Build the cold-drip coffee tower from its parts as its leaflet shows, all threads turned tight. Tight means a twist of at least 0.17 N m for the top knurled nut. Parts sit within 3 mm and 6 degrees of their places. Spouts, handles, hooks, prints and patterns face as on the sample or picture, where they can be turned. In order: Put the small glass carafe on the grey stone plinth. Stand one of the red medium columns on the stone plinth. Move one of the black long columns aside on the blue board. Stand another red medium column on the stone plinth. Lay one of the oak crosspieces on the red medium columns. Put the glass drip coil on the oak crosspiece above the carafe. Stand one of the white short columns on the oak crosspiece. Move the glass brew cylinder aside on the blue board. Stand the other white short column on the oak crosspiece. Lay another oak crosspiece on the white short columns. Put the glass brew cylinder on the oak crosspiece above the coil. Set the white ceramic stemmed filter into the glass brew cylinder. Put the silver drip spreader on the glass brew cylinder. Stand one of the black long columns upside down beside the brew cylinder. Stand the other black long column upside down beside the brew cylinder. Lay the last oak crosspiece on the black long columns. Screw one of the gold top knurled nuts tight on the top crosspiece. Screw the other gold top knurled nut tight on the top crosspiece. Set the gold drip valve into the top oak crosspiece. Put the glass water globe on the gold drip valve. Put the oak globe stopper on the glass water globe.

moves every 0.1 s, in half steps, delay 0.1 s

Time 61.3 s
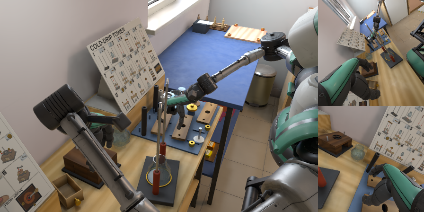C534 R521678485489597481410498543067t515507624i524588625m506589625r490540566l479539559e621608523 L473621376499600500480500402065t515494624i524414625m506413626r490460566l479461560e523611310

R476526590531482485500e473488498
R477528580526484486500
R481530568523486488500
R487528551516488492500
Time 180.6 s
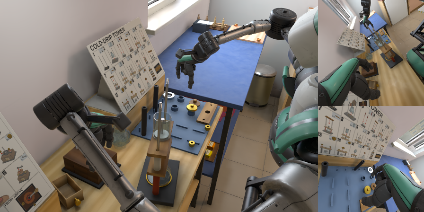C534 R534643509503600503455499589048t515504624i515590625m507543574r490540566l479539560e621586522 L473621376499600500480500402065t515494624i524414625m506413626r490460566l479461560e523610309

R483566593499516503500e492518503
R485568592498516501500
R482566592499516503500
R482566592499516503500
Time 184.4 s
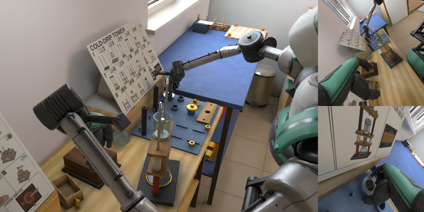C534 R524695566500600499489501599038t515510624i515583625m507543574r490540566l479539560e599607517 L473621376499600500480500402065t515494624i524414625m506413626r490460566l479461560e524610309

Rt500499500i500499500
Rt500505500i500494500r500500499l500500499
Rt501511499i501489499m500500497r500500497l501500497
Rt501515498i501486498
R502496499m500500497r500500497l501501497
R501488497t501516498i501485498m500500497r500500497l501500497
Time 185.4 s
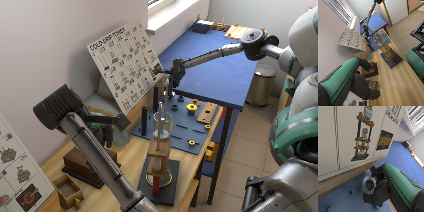C534 R524691564500600499487501599034t515512624i515579625m507543568r490540560l479539555e601604518 L473621376499600500480500402065t515494624i524414625m506413626r490460566l479461560e524610309

R505444421500478500500m500500497r500501498l500501498
R505442410500474500500
R506442404499472498500
R505442402499472498500m500501498r499501499l500501499
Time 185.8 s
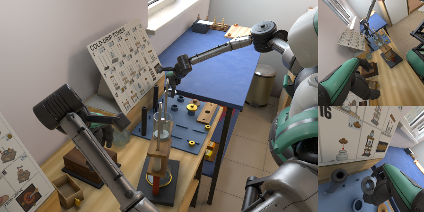C534 R525680549500600500472500596034t515512624i515579625m507543564r491540558l479540552e611597522 L473621376499600500480500402065t515494624i524414625m506413626r490460566l479461560e523610309

R504442401499472498500e534478505
R504442401500472500500e525480503
R504442401500472500500t500516499m500501500r500502499l500501499e520482502
R505444402499472498500e514482500
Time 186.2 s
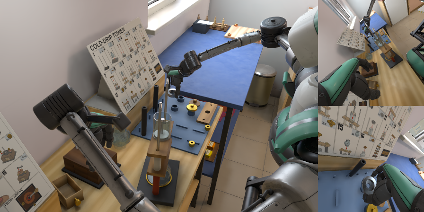C534 R526668529500600501454500589035t515512624i515579625m507544563r490541557l478541551e618593523 L473621376499600500480500402065t515494624i524414625m506413626r490460566l479461560e524610309

R505442402497472499500e509480499
R504442401497472499500e504482500
R506446400499472498500e495482496
R505448398499474498500e488478496
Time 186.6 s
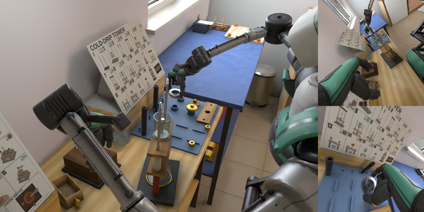C534 R527657509500600500437500578035t515512625i515579625m507545563r490543556l478542551e620589523 L473621376499600500480500402065t515494624i524414625m506413626r490460566l479461560e524610309

R505452398500478500500e476474492
R506456397500480500500e470472490
R507458394499480498500
R507458394499480498500
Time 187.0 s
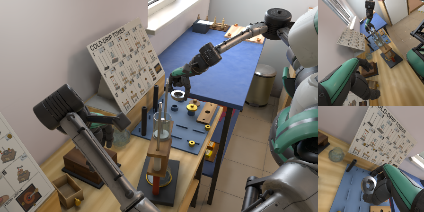C534 R528647488500600501425500566035t515512625i515579625m507545563r490543556l478542551e616584521 L473621376499600500480500402065t515494624i524414625m506413626r490460566l479461560e524610309

R506458393500480500500
R507460394498480501500e450462472
R507460394499482498500
R507460394499482498500
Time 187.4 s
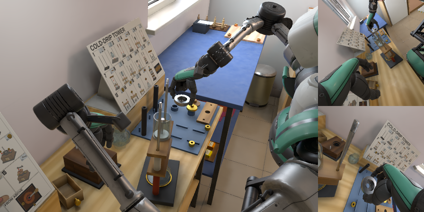C534 R530639466500600501416500555035t515512625i515579625m507545563r490543556l478542551e606578517 L473621376499600500480500402065t515494624i524414625m506413626r490460566l479461560e523610309

R508460391500480500500
R507460394498480501500
R505460398497480499500e449462449
R500462406499480498500
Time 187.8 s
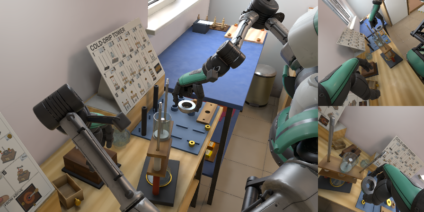C534 R531631444500600502410500543035t515512625i515579625m507545563r490543556l478542551e593570508 L473621376499600500480500402065t515494624i524414625m506413626r490460566l479461560e523610309

R483464423500478500500
R463472445500478500500
R439480474498478501500
R425490497498478501500
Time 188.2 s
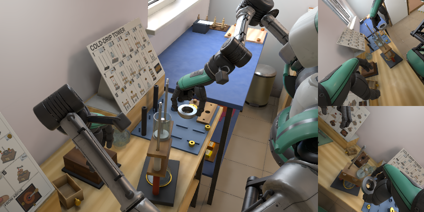C534 R528624428501600502404500529035t515512625i515579625m507545563r490543556l478542551e585565499 L473621376499600500480500402065t515494624i524414625m506413626r490460566l479461560e524610309

R429500511498484501500
R442506513498490501500e491510496
R463510509e493506497
R479508504
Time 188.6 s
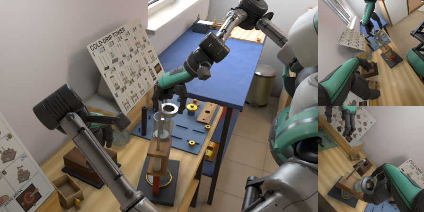C534 R514623428501600501401501517035t515512625i515579625m507545563r490543556l478542551e581569498 L473621376499600500480500402065t515494624i524414625m506413626r490460566l479461560e524610309

R492506503
R497504502
hold
Rt499515498i502484498
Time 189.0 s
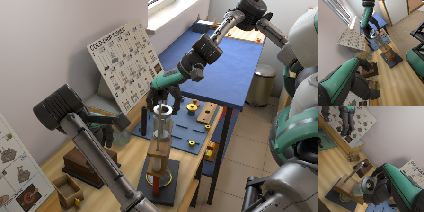C534 R511625429501600501401501517035t515513625i515579625m507545563r490543556l478542551e580569498 L473621376499600500480500402065t515494624i524414625m506413626r490460566l479461560e524610309

hold
hold
R502500499
R502502499
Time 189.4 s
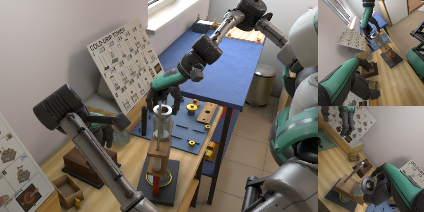C534 R511625429501600501401501517035t513512625i515579626m507545563r490543556l478542551e580570498 L473621376499600500480500402065t515494624i524414625m506413626r490460566l479461560e524610309

R502506499t502516498
R500508500
R500510500
R500510500
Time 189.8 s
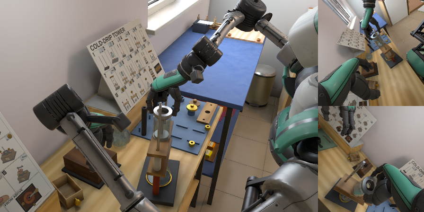C534 R511626429501600501401500517035t514513625i515579626m507545563r490543556l478542551e580570498 L473621376499600500480500402065t515494624i524414625m506413626r490460566l479461560e524610309

R502512499
R502510499
hold
R500502500
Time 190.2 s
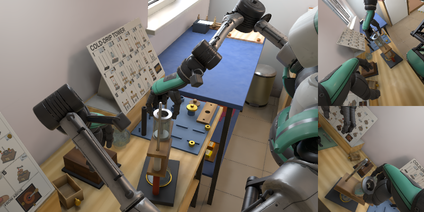C534 R511629428501600501401501517035t514513625i515579626m507545563r490543556l478542551e579571498 L473621376499600500480500402065t515494624i524414625m506413626r490460566l479461560e524610309

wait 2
Rt502512499i501488499
R500500500t500504500i500496500
R500498500t500499500i500501500
Ri500501500
R500494500t500498500i500501500
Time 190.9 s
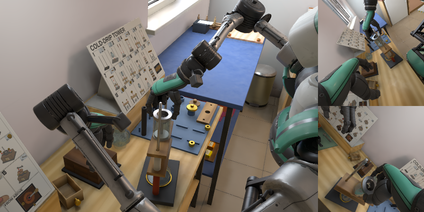C534 R511628428501600501401501517037t514512625i515580626m507545563r490543556l478542551e579571498 L473621376499600500480500402065t515494624i524414625m506413626r490460566l479461560e524610309

R503488501t500498500i500502500
R507478500t500494500i500506500m500499502r500499501l500499501
R517470497t500493500i500508500m500499505r500497503l501497503
R535470492t501495500m500498507r500498506l501498505
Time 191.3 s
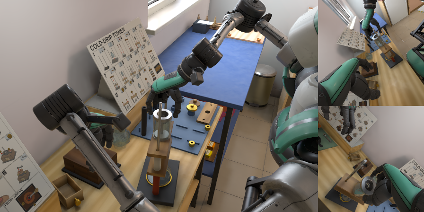C534 R512626428501600501401501517041t514508625i515584626m507545563r490542556l478542551e580570498 L473621376499600500480500402065t515494624i524414625m506413626r490460566l479461560e524610309

R553474490m500499507r500499504l500499503
R560480491m500500506r500500503l500501504e524480508
R556488491r500500502l500500503
R536494494r500500502
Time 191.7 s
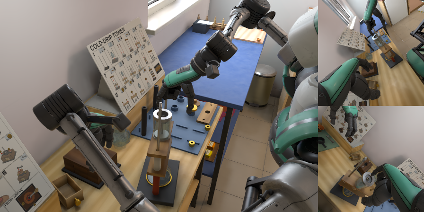C534 R521621427500600501401500517048t515503625i515590626m507543572r490540561l478540556e584567499 L473621376499600500480500402065t515494624i524414625m506413626r490460566l479461560e524610309

R518496498r500500502l500500502
R506500499r500500502
R502500499r500500502l501500501
Rr500500502
